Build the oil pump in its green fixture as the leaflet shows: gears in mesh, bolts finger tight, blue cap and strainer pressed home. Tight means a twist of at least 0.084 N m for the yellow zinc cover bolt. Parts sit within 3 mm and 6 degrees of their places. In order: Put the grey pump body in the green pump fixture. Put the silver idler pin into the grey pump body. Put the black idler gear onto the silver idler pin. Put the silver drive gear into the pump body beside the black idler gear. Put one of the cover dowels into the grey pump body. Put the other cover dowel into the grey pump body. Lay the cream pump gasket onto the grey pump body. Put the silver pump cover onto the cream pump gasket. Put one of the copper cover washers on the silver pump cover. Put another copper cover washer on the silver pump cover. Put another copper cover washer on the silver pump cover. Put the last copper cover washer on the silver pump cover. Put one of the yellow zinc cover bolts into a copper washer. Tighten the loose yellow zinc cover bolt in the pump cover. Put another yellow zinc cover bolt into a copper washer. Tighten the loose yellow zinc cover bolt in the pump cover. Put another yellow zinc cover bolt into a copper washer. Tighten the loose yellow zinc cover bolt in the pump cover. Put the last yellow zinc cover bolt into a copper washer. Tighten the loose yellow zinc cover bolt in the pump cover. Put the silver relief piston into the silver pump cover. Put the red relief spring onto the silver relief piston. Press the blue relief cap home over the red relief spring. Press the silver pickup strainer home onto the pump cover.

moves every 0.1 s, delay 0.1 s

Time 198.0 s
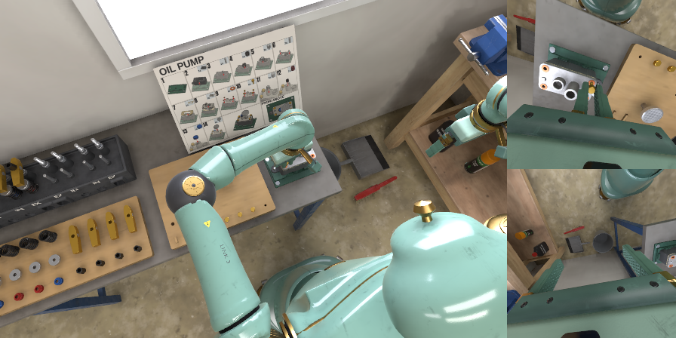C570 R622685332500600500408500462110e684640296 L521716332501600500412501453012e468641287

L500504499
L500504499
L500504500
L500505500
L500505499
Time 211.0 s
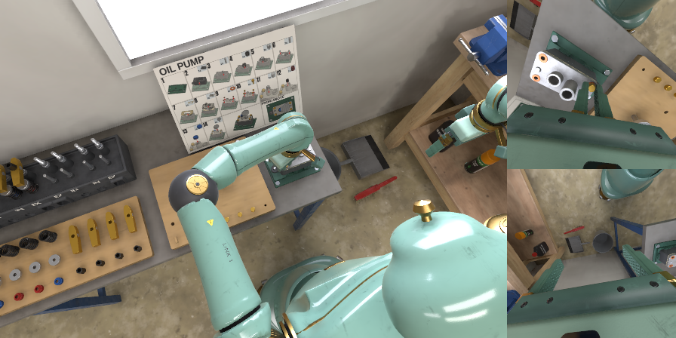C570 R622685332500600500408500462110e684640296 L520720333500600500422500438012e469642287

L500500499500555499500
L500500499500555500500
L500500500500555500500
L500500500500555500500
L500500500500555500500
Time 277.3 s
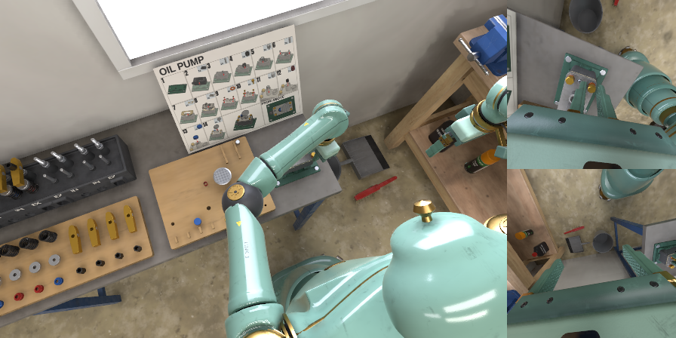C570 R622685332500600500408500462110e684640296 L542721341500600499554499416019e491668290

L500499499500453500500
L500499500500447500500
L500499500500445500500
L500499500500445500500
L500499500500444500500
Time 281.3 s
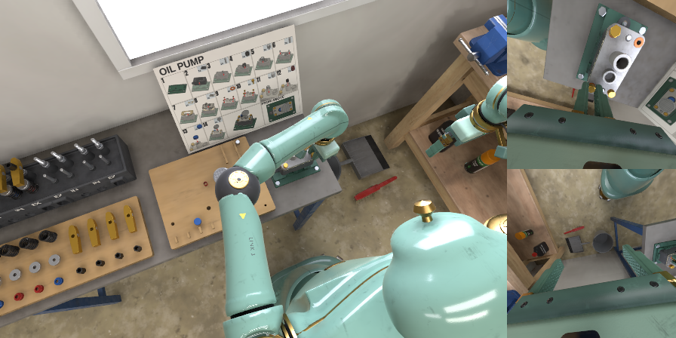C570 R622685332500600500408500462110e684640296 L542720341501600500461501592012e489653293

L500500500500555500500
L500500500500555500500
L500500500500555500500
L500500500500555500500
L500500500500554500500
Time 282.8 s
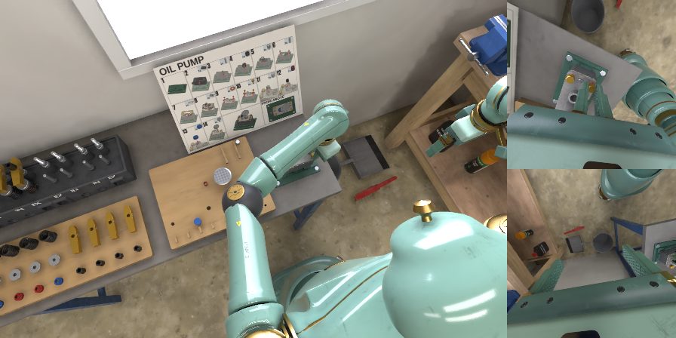C570 R622685332500600500408500462110e684640296 L542720341500600500550500414012e491668290

hold
hold
L500499499500493500514
L500499499500482500507
L500500500500466500500
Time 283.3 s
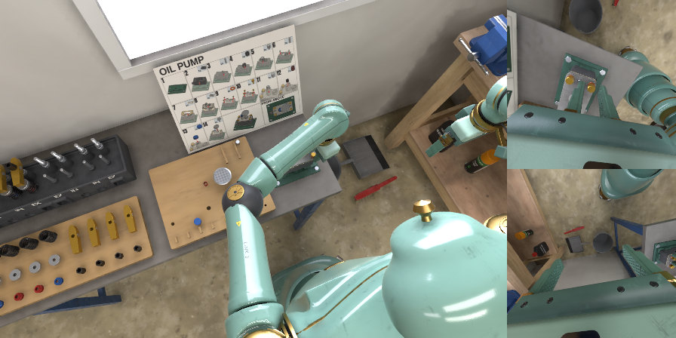C570 R622685332500600500408500462110e684640296 L542720341500600500554500416024e491669290

L500500500500453500500
L500499500500447500500
L500499500500445500500
L500500499500445500500
L500500499500445500500
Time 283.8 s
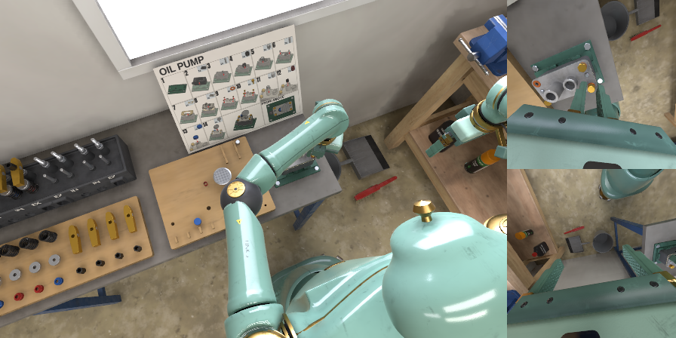C570 R622685332500600500408500462110e684640296 L542720341500600499599500490019e490665291

L500499500500445500500
L500499500500446500500
L500499500500446500500
L500499500500445500500e498487502
L500499500500445500500
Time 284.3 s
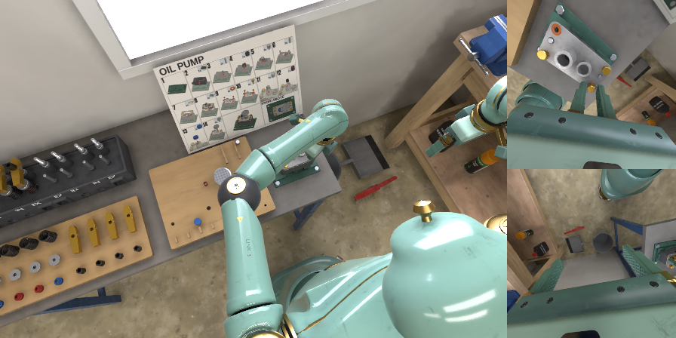C570 R622685332500600500408500462110e684640296 L542720341501600499560500580019e489661292

L500499499500445500500
L500500499500445500500
L499500500500445500500
L500499500500446500500
L500499499500446500500
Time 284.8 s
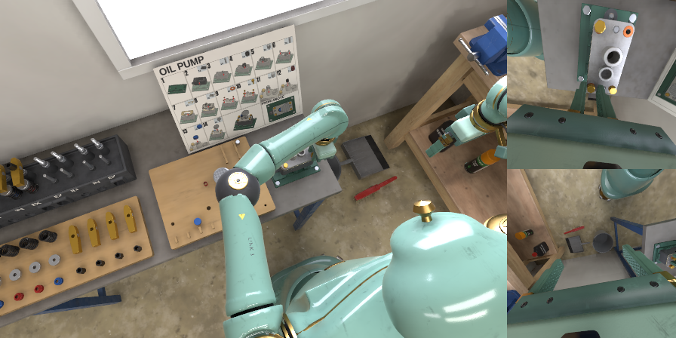C570 R622685332500600500408500462110e684640296 L542720341501600500453501588019e489654293

L500499499500446500500
L500499499500445500500
L500499499500445500500e503485501
L500500499500445500500
L499499500500446500500
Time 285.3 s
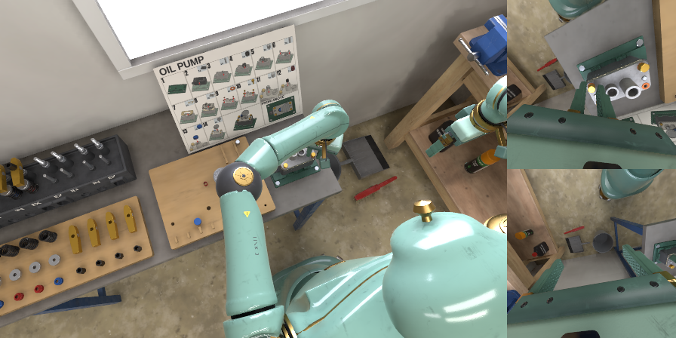C570 R622685332500600500408500462110e684640296 L542720341500600500401500515019e490648294

L499499500500446500500
L500499499500446500500
L501499499500448500500e507486501
L500500499500459500500
L500499500501474500488
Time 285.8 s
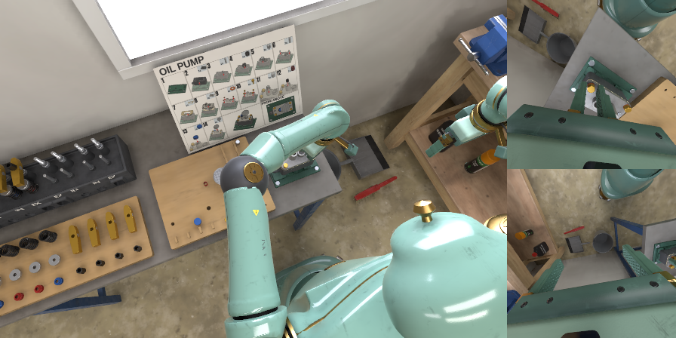C570 R622685332500600500408500462110e684640296 L542720341500600500433500426019e492641294

L500499500501491499500
L500499499500505499500
L500499499500518500500
L500499499500528500500
L500499500500540500500
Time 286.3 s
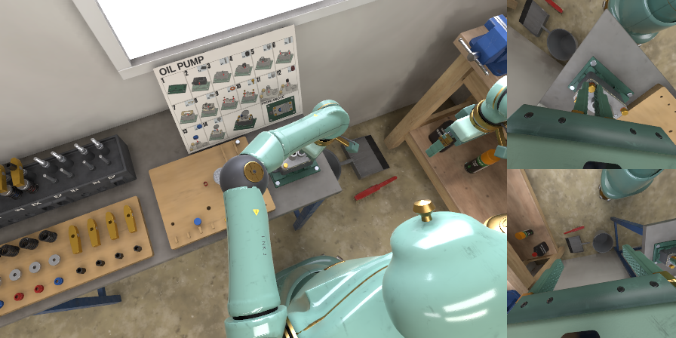C570 R622685332500600500408500462110e684640296 L542720341500600500426501432012e492641294

L500499500500549500500
L500499500500553500500
L500499500500554500500e496511499
L500499500500555500500
L500499500500555500500
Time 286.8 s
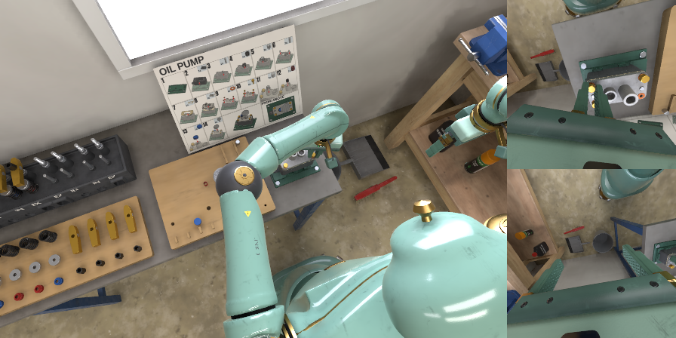C570 R622685332500600500408500462110e684640296 L542720341501600500401501513012e490647294

L500499500500554500500
L500500500500555500500
L500500500500555500500
L500500500500555500500
L500500500500555500500e500508499
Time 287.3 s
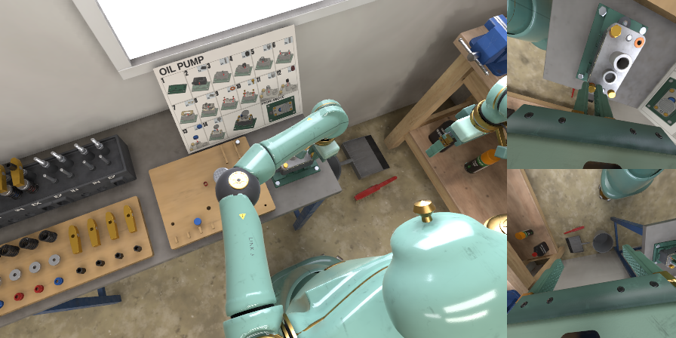C570 R622685332500600500408500462110e684640296 L542720341501600500460501592012e489654293

L500499500500555500500
L500500500500556500500
L500500500500555500500
L500500500501554500500
L500500500500555500500
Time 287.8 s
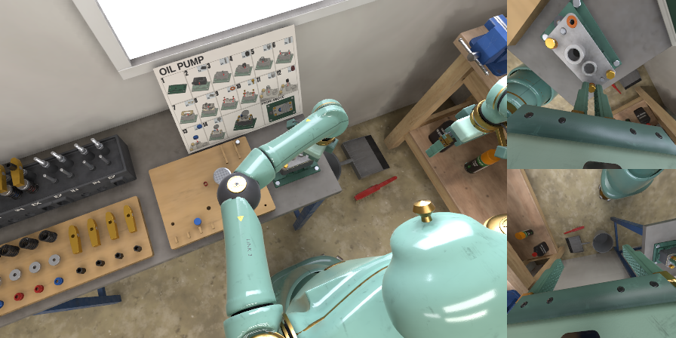C570 R622685332500600500408500462110e684640296 L542720341501600499558501582012e489659292

L500500500500555500500
L500499500500555499500
L500500500500555499500
L501500500500555500500
L500500500501555500500
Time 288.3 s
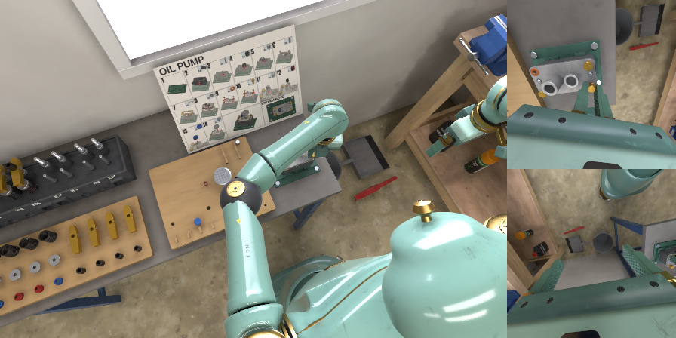C570 R622685332500600500408500462110e684640296 L542721341500600499600500492012e490665291

L500500499500555499500
L500500499500555499500
L500500499500551500500
L500499499500532500500
L501499499500512500500
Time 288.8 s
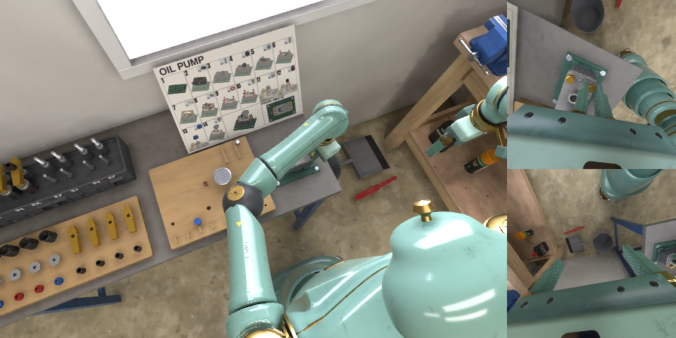C570 R622685332500600500408500462110e684640296 L542721341500600499551499414012e491669290

hold
hold
L500499499500492500514
L500499499500482500507
L500500500500466500500
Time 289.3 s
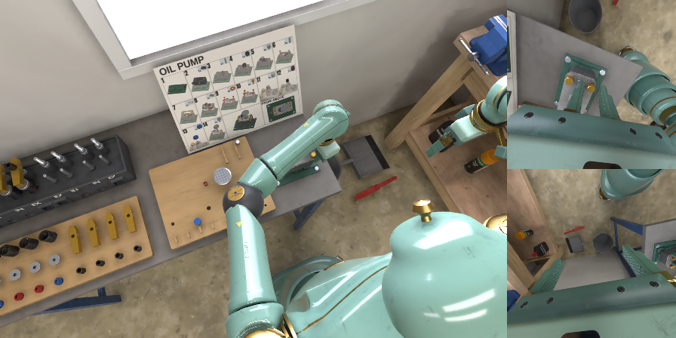C570 R622685332500600500408500462110e684640296 L542721341500600499553499415022e491669290

L500500500500452500500e497490502
L500500500500446500500
L500499500500445500500
L500499500500445500500
L500499500500445500500
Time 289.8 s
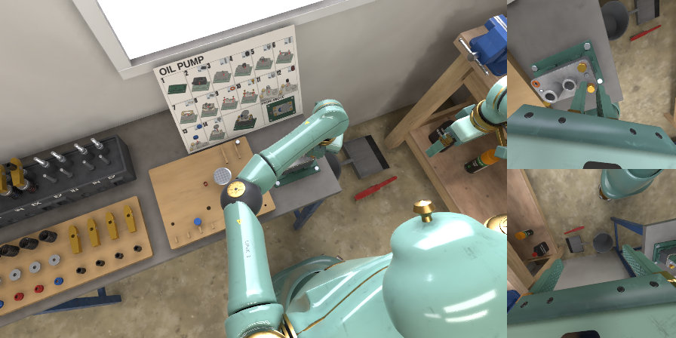C570 R622685332500600500408500462110e684640296 L542721341500600499600500490019e490665291

L500500499500446500500
L500499499500445500500
L500499500500445500500
L500499500500446500500
L500499500500445500500
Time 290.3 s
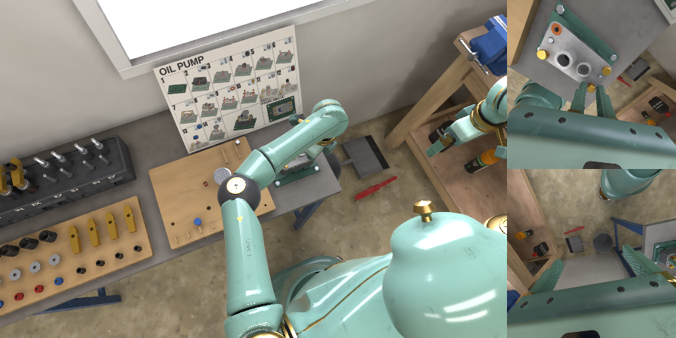C570 R622685332500600500408500462110e684640296 L542721341501600499560500580019e489661292

L499500499500445500500
L499499499500445500500
L500499499500446500500e501486503
L500499500500445500500
L500500500500445500500
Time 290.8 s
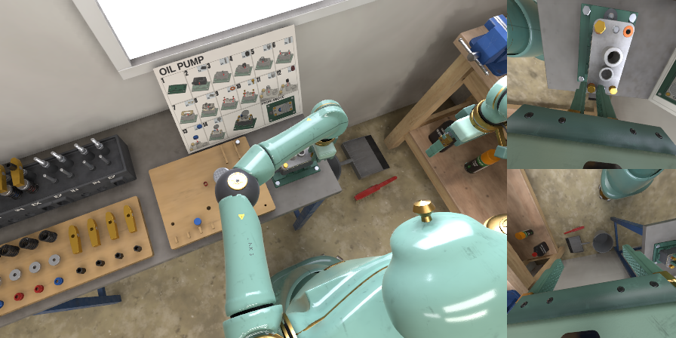C570 R622685332500600500408500462110e684640296 L542720341501600500462500593019e488655293

L500500499500445500500
L500499499500445500500
L500499499500446500500
L500499500500445500500
L500499500500445500500e505485501
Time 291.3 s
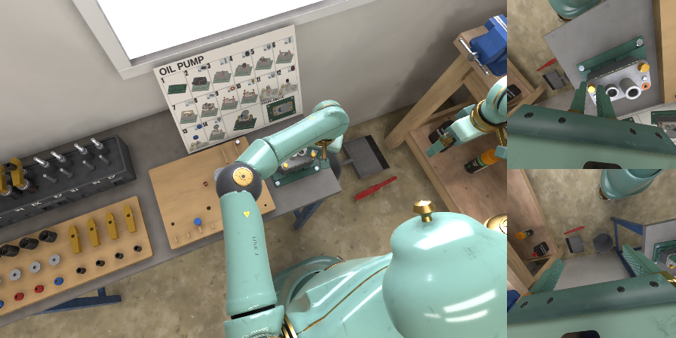C570 R622685332500600500408500462110e684640296 L542721341500600500401500515019e489649294

L500499499500445499500
L500499499500446499500
L500499499500448500500
L500500500500460500500
L500500500500474500488
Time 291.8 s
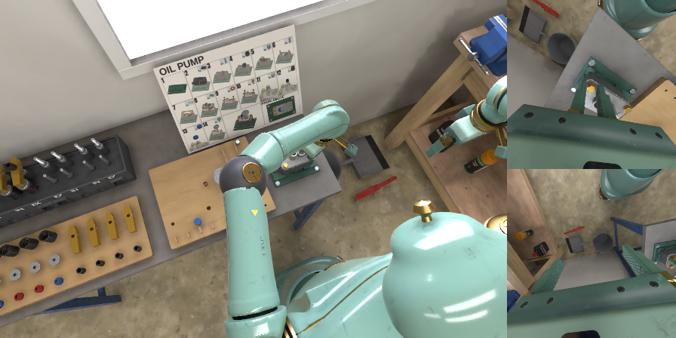C570 R622685332500600500408500462110e684640296 L542720341500600500433500426019e492642294

L500499499500491500500
L500499499500505500500
L500499499500517500500
L500499500500528500500
L500499500500541500500
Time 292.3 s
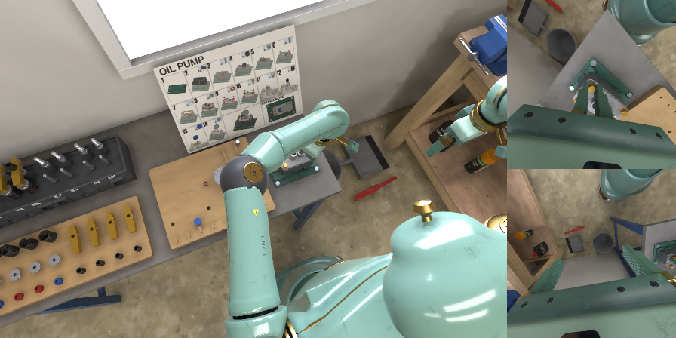C570 R622685332500600500408500462110e684640296 L542721341500600500431500427012e492641294

L500499500500550500500e495509499
L500499500500554500500
L500499500500555500500
L500499500500555500500
L500499500500554500500
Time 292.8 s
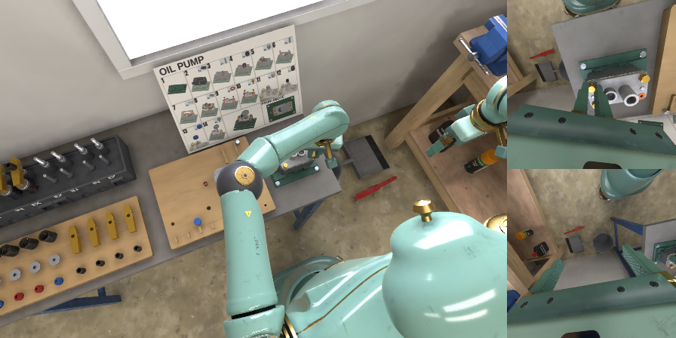C570 R622685332500600500408500462110e684640296 L542721341500600500401500514012e490647294

L500499500500554500500
L500499500500554500500
L500499500500555500500
L500499500500555500500
L500499500500554500500e500507499
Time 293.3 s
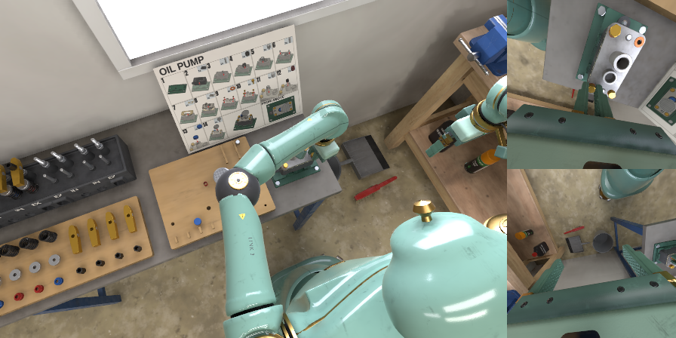C570 R622685332500600500408500462110e684640296 L542721341501600500460500592012e489655293

L500499500500555500500
L500499500500555500500
L500499500500555500500
L500499500500555500500
L500499500500554500500
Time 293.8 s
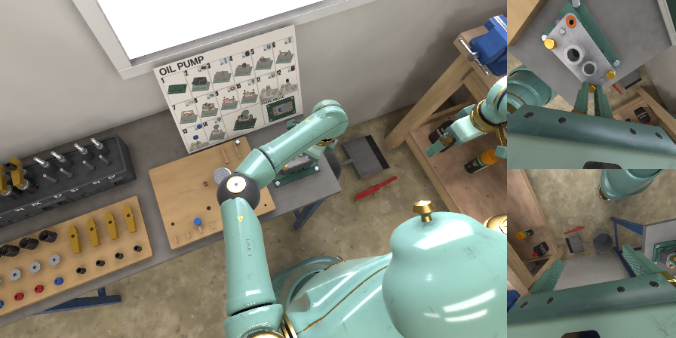C570 R622685332500600500408500462110e684640296 L542721341501600499559500581012e489660292

L500499500500554500500
L500499500500555500500
L501499500500555500500
L501499500500555499500
L500499499500555499500
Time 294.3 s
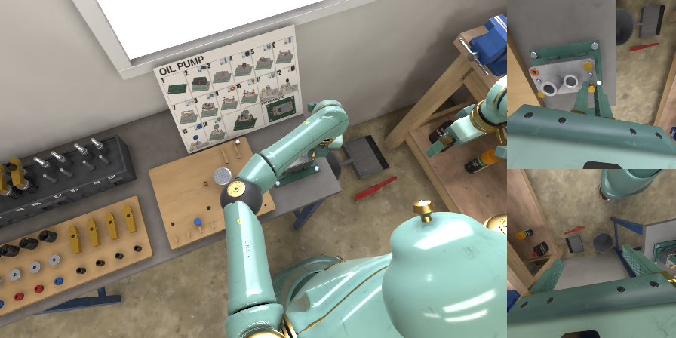C570 R622685332500600500408500462110e684640296 L542721341500600499600500493012e490665291

L500499499500556500500
L500499499500554500500
L500499499500551499500
L500499499500532499500
L500499499500512500500
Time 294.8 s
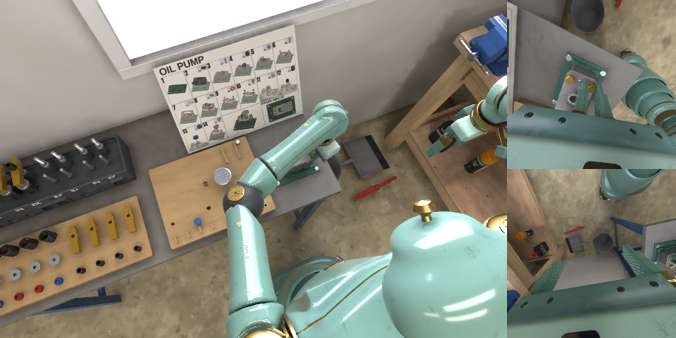C570 R622685332500600500408500462110e684640296 L542721341500600499551499414012e491669290

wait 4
L501498499
hold
hold
L500498498500492500514
L500498499500482500507
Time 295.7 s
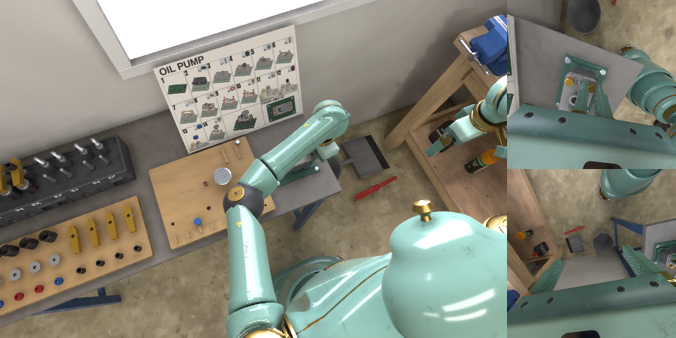C570 R622685332500600500408500462110e684640296 L542721341500600499548500412013e491670290

L500499499500467500500
L500500500500453500500
L500500500500446500500e497489503
L500499500500445500500
L500499500500446500500
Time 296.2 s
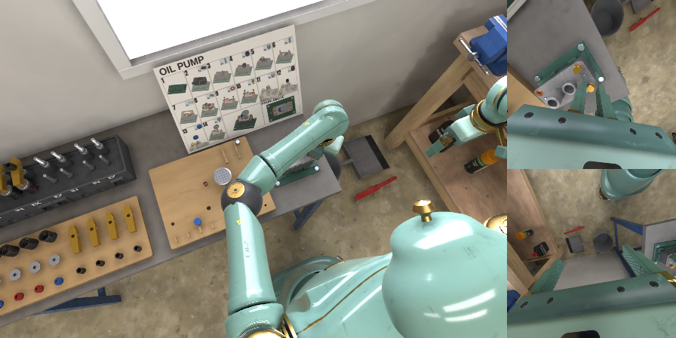C570 R622685332500600500408500462110e684640296 L542721341500600499595500470019e490667291

L500499499500446500500
L500499499500445500500
L500499500500445500500
L500500500500445500500
L500500500500445500500
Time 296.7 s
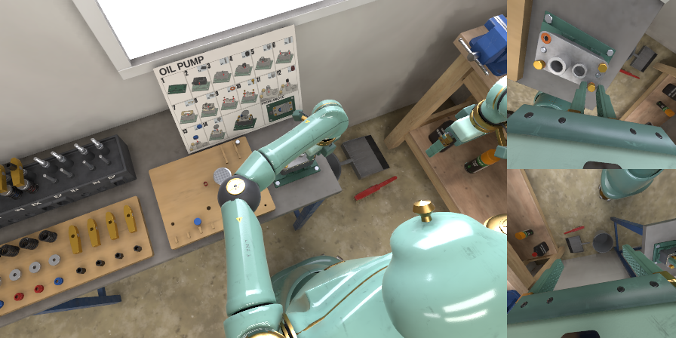C570 R622685332500600500408500462110e684640296 L542721341501600499575500566019e489662292

L499499500500445500500
L499499499500445500500
L500499499500445500500
L500499499500445500500
L500499500500445500500e501485502
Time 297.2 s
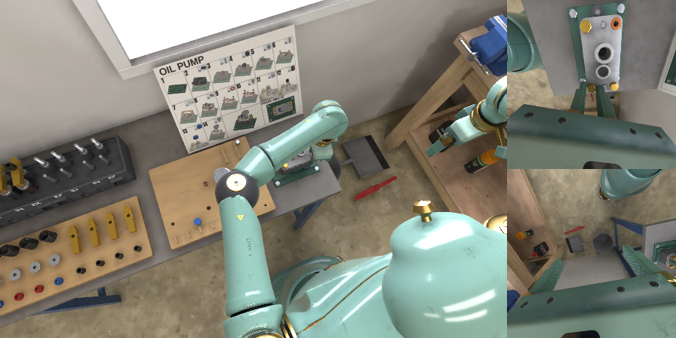C570 R622685332500600500408500462110e684640296 L542721341501600500482500598019e488657292

L500500500500445500500
L500499499500445500500
L500499499500445500500
L500499499500446500500
L499500500500445500500
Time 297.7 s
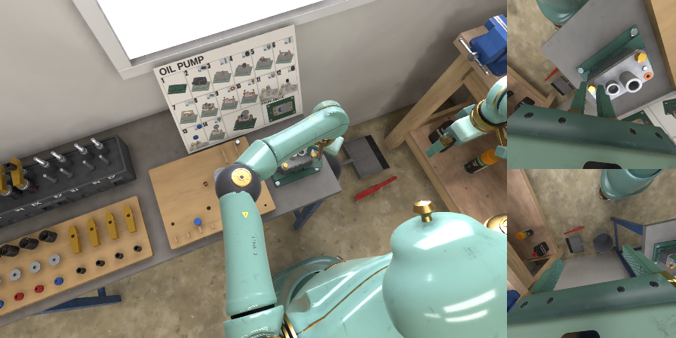C570 R622685332500600500408500462110e684640296 L542720341500600500406500535019e489650293

L499499500500445499500
L500499499500445499500
L500499499500446500500e506484501
L500500499500448500500
L500499500500459500500
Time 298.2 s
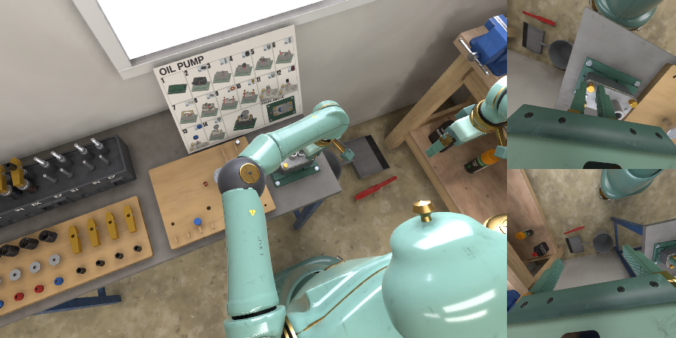C570 R622685332500600500408500462110e684640296 L542721341500600500421500438019e491643294

L500499499500474500488
L500499500500491500500
L500500499500505500500
L500500499500517500500
L500500499500527500500
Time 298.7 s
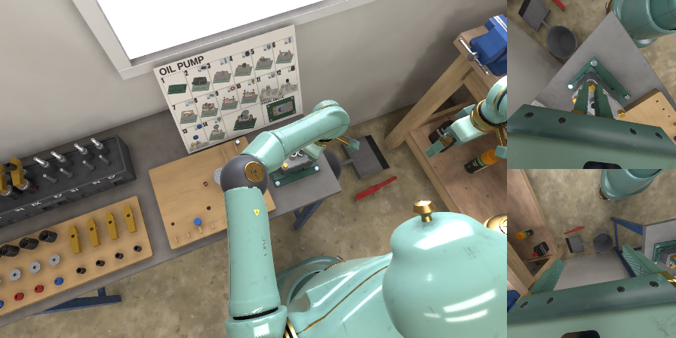C570 R622685332500600500408500462110e684640296 L542720341500600500439500421012e492640294

L500500499500539500500
L500500499500547500500
L500500499500550500500
L500500499499551500500
L500500499499550500500
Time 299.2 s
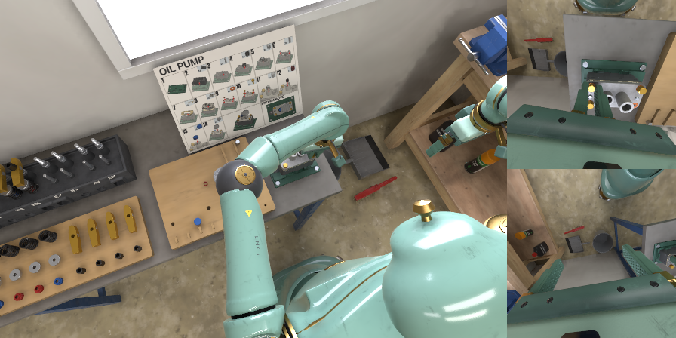C570 R622685332500600500408500462110e684640296 L542721341500600501401500488012e490646294

L500500500500551500500e498509499
L500500500500551500500
L500500500500551500500
L500500500500551500500
L500500500500551500500
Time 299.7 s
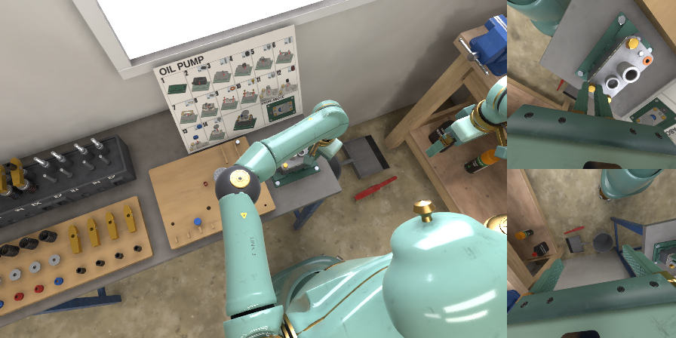C570 R622685332500600500408500462110e684640296 L542721341501600500433500574012e489652293

L500500500500551500500
L500500500500551500500
L500500500500550500500
L500500500500550500500
L500500500500550500500
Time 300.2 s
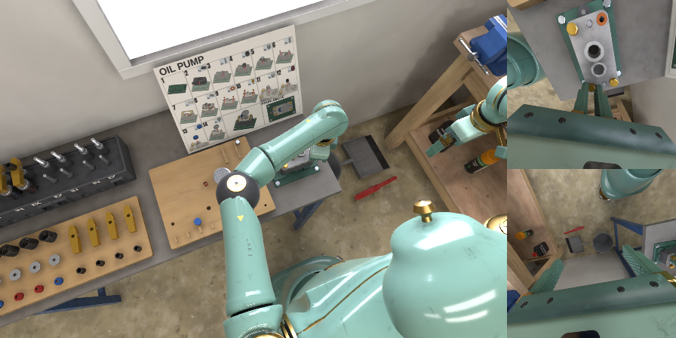C570 R622685332500600500408500462110e684640296 L542721341501600499522500598012e489658292

L500500500500550500500
L500500500500551500500
L501500500500551500500
L501500500500551499500
L501500500500551499500e501505499
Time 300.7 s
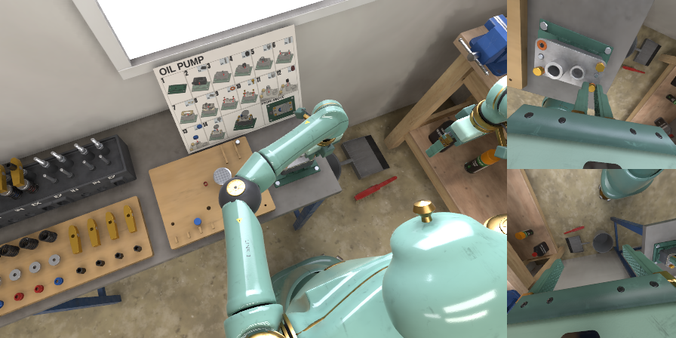C570 R622685332500600500408500462110e684640296 L542721341500600499592500539012e489663291

L501500500500551500500
L501500500500550500500
L501500500500544499500
L501500500500537499500
L501500500500530499500
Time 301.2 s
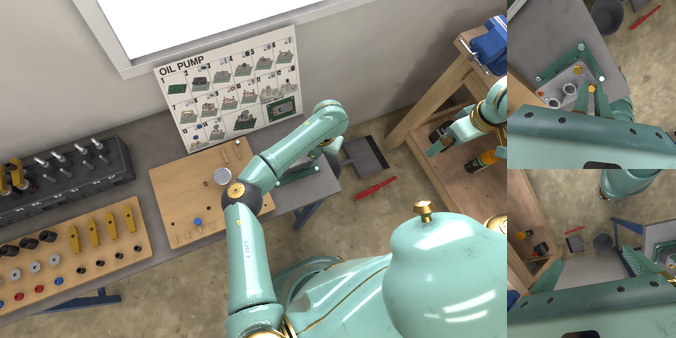C570 R622685332500600500408500462110e684640296 L542721341500600499588499453012e490666291

L501500499500524500500
L501500499500514500500
hold
L501500499500501499500
hold
